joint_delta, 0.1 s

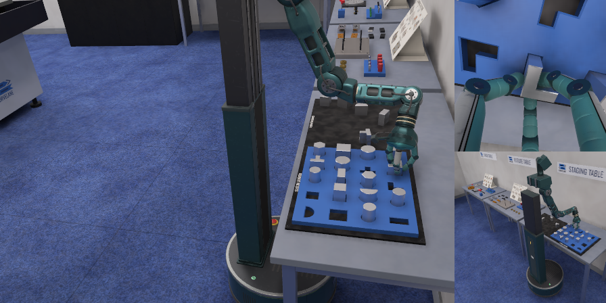R joints 9 18 73 -40 -94 -87, 460 -129 870, 0 0 -100, 22 97 0, 18, tips 0 -17 152, 15 8 153, -15 9 153. Torso joints 810. Base. Camera 363 -1426 1708, -32 79 -51, 94 32 -10

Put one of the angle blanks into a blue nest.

R498495550497468469502t500499500i500500500m500500500 B500500500
